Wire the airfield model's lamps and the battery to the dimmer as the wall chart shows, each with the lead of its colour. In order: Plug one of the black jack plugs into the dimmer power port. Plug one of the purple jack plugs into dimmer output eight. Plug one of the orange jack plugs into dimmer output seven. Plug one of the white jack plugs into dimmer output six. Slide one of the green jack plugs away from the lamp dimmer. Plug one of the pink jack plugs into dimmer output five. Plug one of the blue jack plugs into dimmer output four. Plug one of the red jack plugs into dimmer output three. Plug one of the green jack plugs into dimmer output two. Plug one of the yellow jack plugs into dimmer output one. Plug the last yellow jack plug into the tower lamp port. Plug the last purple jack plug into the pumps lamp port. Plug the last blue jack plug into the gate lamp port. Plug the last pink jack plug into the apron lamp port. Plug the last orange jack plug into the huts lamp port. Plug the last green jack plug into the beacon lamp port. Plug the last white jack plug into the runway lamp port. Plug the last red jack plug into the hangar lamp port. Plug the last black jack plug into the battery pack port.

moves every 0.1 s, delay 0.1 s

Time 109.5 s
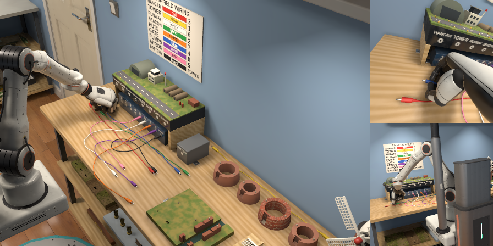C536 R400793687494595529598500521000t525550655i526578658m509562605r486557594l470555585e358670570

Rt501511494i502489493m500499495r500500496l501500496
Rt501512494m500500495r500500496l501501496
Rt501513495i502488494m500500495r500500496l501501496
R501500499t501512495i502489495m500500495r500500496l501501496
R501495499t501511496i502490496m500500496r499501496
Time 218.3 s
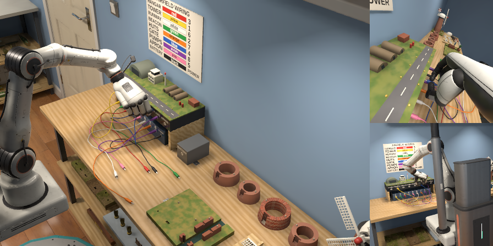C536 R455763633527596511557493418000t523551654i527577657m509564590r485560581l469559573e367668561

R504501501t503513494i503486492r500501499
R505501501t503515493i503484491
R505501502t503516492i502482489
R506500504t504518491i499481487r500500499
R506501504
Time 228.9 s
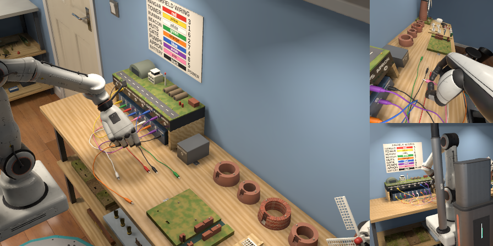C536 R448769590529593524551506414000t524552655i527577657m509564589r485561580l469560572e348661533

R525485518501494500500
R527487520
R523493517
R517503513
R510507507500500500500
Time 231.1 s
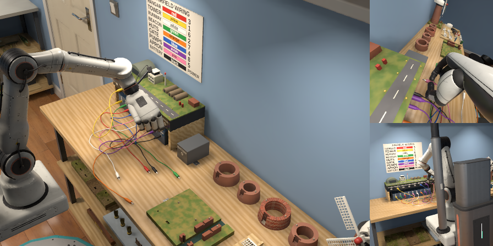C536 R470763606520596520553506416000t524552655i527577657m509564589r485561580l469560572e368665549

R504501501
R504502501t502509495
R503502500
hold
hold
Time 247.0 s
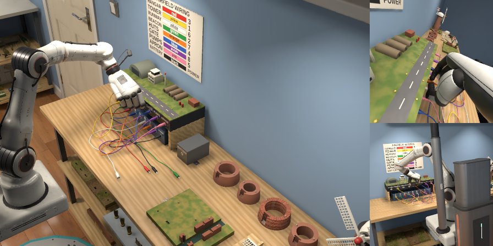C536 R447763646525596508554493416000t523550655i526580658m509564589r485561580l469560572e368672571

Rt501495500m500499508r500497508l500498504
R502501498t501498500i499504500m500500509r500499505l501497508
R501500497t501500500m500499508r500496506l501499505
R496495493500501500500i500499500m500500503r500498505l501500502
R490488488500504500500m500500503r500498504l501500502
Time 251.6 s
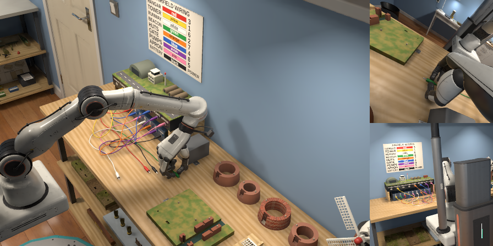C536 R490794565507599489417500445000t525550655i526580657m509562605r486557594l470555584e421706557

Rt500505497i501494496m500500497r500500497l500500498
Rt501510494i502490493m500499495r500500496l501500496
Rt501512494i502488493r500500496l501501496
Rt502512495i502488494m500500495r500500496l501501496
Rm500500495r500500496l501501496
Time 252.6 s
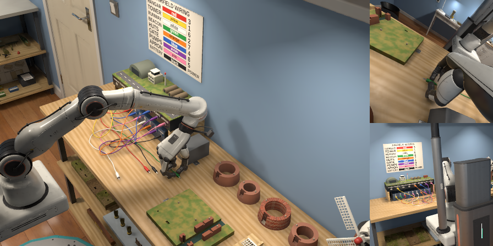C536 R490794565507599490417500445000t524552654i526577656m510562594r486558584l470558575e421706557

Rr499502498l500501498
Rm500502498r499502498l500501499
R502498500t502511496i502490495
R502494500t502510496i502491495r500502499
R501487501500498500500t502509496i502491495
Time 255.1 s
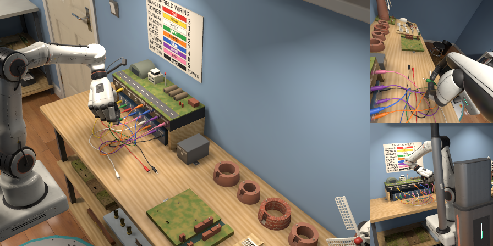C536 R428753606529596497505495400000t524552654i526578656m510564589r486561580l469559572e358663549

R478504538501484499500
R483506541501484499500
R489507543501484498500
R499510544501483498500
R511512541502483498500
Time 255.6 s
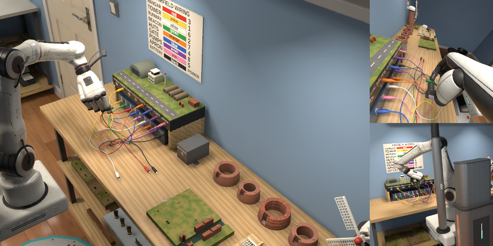C536 R417755629534594505534493406000t524552654i526578656m510564589r486561580l469559572e355664554

R520514536502484499500
R522514529502486499500
R521513521502490499500
R518511513502494499500
R513508506502497499500
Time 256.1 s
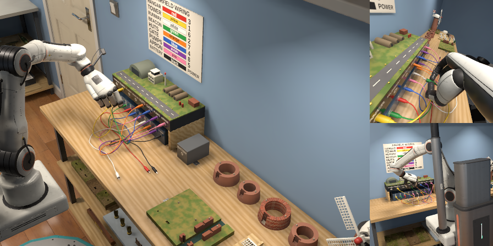C536 R424761647534593514556492417000t524552654i526578656m510564589r486561580l469559572e358667563

R507505501
hold
hold
hold
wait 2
R502501497
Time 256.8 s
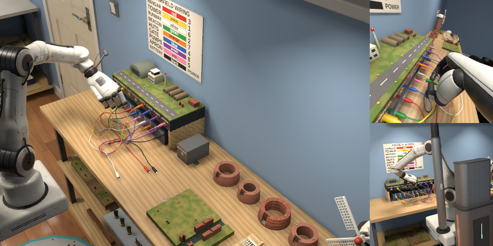C536 R427763650534593517559493419000t524552654i526578656m510564589r486561580l469559572e358668565

hold
hold
hold
hold
hold
hold
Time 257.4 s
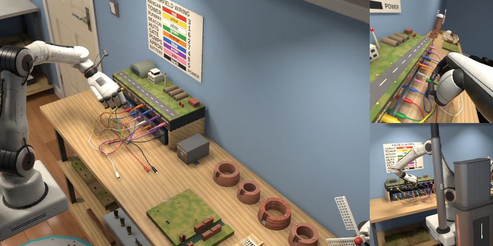C536 R428763650534593517559493419000t524552654i526578656m510564589r486561580l469559572e358668564

hold
hold
hold
R504500500499500502500
R507500502497502505500t502508496i501493496
R510500504495503507500
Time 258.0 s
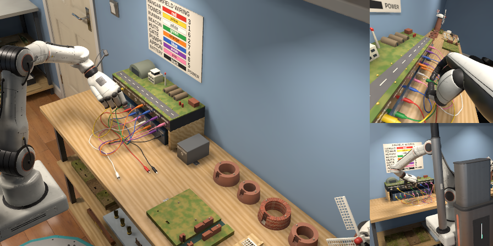C536 R428763650533593516559493419000t524552654i526578656m510564589r486561580l469559572e359668565

R511501505494504508500
R511501505494504508500
R511502504494504508500
R510501504494503507500
R509502504495503506500
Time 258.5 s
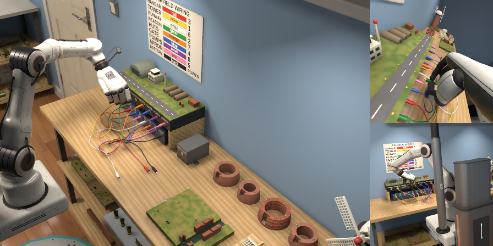C536 R432763653520598504553492416000t524552654i526578656m510564589r486561580l469559572e366674576

R509502503
R508502502
R506500500500500500500
R505500499
R504501499
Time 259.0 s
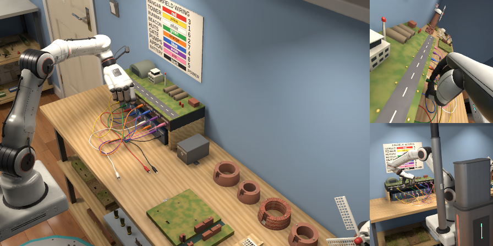C536 R436763656514599499551491415000t524552654i526578656m510564589r486561580l469559572e370679582

R503501499
hold
hold
R503501499t503509496i502491495
R505501500t503515493i503485492m500500501r499500500
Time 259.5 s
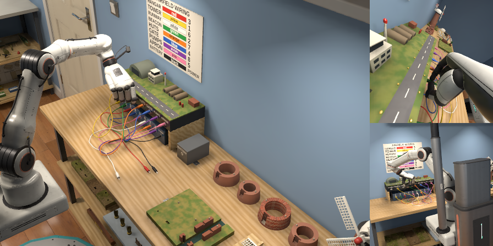C536 R436763656514599499551491414000t524552654i526578656m510564589r486561580l469559572e370680582

Rt504517491i504483490
R504501499500499500500t504518491i504482490
R503501499m500500499
R504501499
R506501500
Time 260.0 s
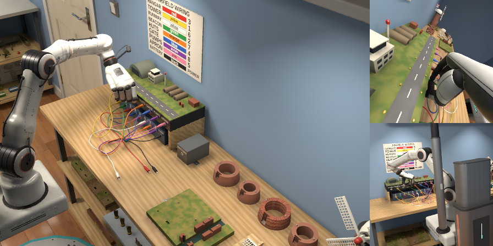C536 R437763657514599499551492415000t525553654i526578657m510564590r485561580l469559572e371681583

R507501501
R508501502
R508501502
R508501502t503518491i504481489r500500499
hold
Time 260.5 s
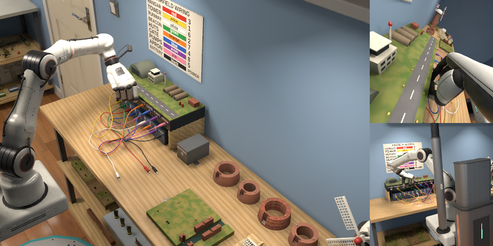C536 R439763658514599499551492414000t524553654i526578657m510564589r485561580l469559572e372682584

hold
hold
R501501498t503513494i503485492
R498501495t501504498i501495497
R498501495t500499500i500501500
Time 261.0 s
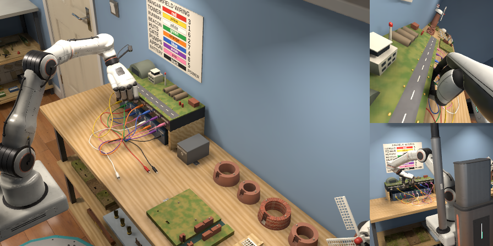C536 R439763658515599499551492415000t523553654i526578657m510564589r485561579l469559572e372682584

R499501496499500501500t499499500
R499501496t499498500i500502500
R500502496t500497500i500502500
Rt500494500i499507500m500499503r500499502l500499502
Rt501492500i498511499m500499508
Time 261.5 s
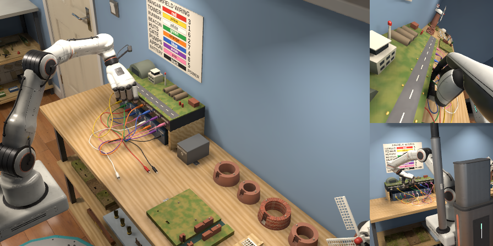C536 R438763658514599499551492415001t523550654i526581657m510564589r485561579l469559572e371681584

Rt501495500i499508499m499497510r500497508l501497507
Ri500503499m499499510r500498506l501499504
R500500496m499500508l501498507
R494494492500501500500i500499500m500500503r500500503l501499506
R489487486500504500500m500501503
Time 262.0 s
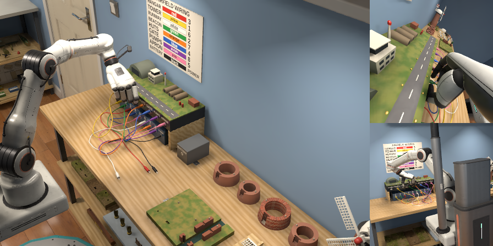C536 R438763657514599499551492415011t524544654i525590656m509561602r486558587l469556579e371681584

R487482478501509499500r500500503
R489482470501514499500r500500503l501500501
R494484463500517499500m500500501r500500503
R499487458500518500500
R501491455500519500500r500499502
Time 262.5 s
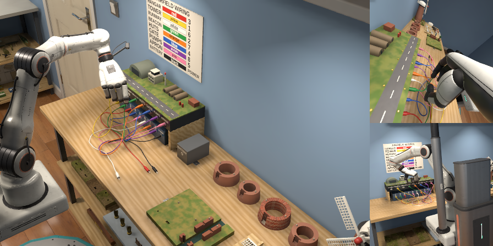C536 R431754644516599498530493405011t524544654i525590656m509562605r486558592l470555584e368675576

R502494453500520500500
R502498454499519499500
R502499454499519499500
R502500454499520499500
R502501453499520499500
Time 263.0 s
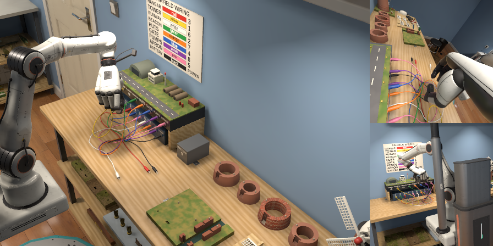C536 R431750620518598495495496400011t524544654i525590656m509562605r486557594l470555584e368670564

R502502453499519499500
R502502454499519500500
R502505454499520500500
R502508455499520499500
R502513457499519499500
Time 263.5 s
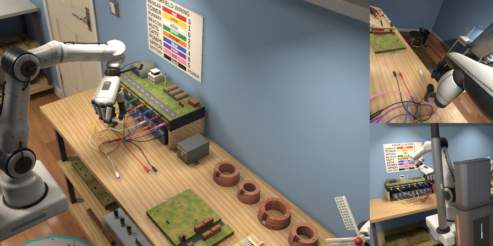C536 R431751598517598491463498407011t524544654i525590656m509562605r486557594l470555584e367666554

R502518459498519499500
R502525462498519499500
R502530467499519499500
R502534472499519499500
R502537477499519499500
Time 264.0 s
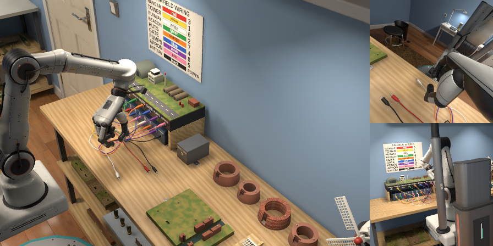C536 R431763576516597483430499429011t524544654i525590656m509562605r486557594l470555584e369665549

R502540479499519499500
R502539481499518499500
R501535485500516499500
R501530490500513499500
R501523494500508499500
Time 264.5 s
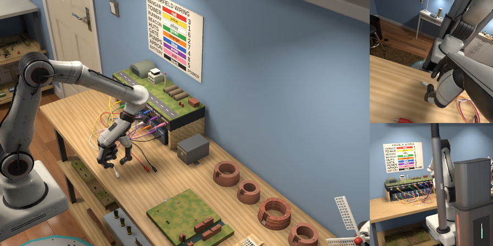C536 R431782566511597476411499454011t524544654i525590656m509562605r486557594l470555584e380669551

R501517498501504499500
R501509499501502499500
hold
hold
hold
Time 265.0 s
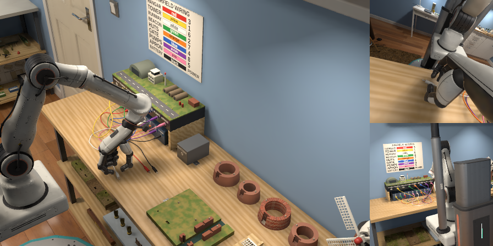C536 R431789564510596475407500463011t524544654i525590656m509562605r486557594l470555584e385671552

hold
hold
R501502501
R500502501
hold
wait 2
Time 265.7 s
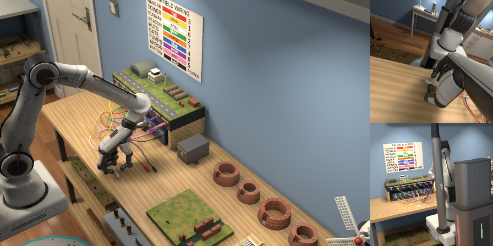C536 R431789565510596475407500462011t524544654i525590656m509562605r486557594l470555584e384671552

R501504498499500500500t501504500i501495500
R501507498498499499500
R501511498i500495500
R500511499t500502501i500495500
R501509499t500502500i500495500
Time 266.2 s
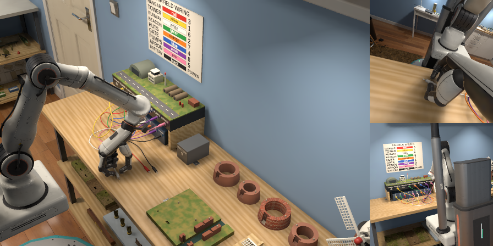C536 R431792564511596473408500462004t525548654i525585657m509562605r486557594l470555584e385672553

R501506500500500500500t500503500i501495500
Rt500504500i501495500
Ri501495500
Rt500500499i500498499
R502502499t501505497i501494496m500500497r500501497l500501498
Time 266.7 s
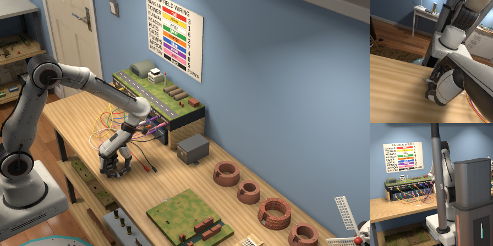C536 R431794564511596473408500462000t525551655i526579657m509562605r486557594l470555584e386673553

Rt501510495i502490494m500499495r500500496l501500496
Rr500500496l501501496
Rt500505498i500496498m500500495r500500496l501501496
R501498499t500503499i499498499m500500495r500500496l501501496
R501493499m500500496r500501496
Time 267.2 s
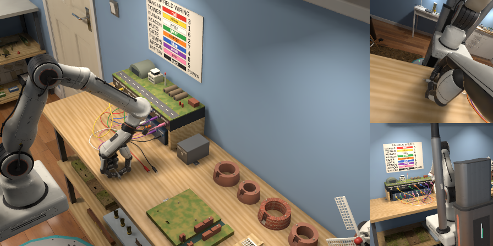C536 R431794564511596473408500462000t525552654i527578656m509561600r486557589l470557580e386673553

R501488500500499500500t501502499m500500496r500501496l500501497
R500482501500495500500t501504498i501495498m500500496r500501496l500501497
R500477504500491500500t501504499m500500496r500501496l500501497
R499472507499488500500m500501497l500501497
R498469511499485500500t501506498i501495498m500502498r499502498
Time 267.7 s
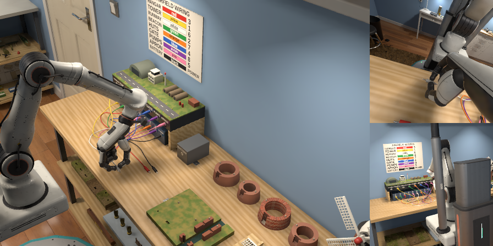C536 R431784566514596475412500453000t525551654i526578656m509561592r486558582l470558574e381670551

R497466514499483499500t501507497i501494497m500502498l500501499
R497465517499483499500t501507497m500502498r499502499
R497466520499483500500t501508496i501493496r500502499
R496470524498482500500t501509496i502492496
R495475527498482499500
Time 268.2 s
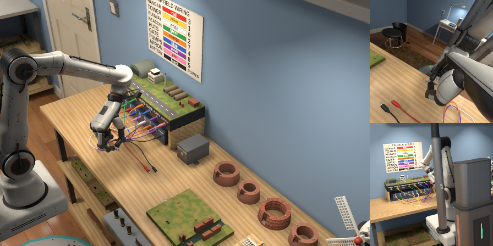C536 R429764575523595480432501427000t525552654i526578657m509564589r486561580l469560572e368665548

R495479532499482499500
R495483535500482500500t501508496
R494489536500482500500
R494494538500482499500
R493498538500482499500
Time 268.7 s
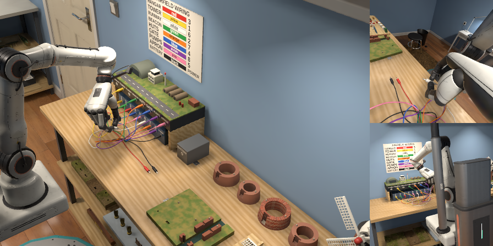C536 R426754595530595487460500408000t525552654i527578657m509564589r486561580l469560572e361664549

R494500538500482499500
R494502538500482499500
R494502538501482499500
R494502538501482500500
R494502538501482500500
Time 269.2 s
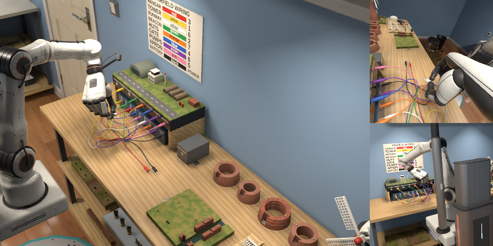C536 R422753617534594497493499400000t525552654i527578657m509564589r486561580l469560572e360665555

R495503538501481499500
R495503538501481499500
R495504538502481499500
R495505537502482499500
R495508536501482500500
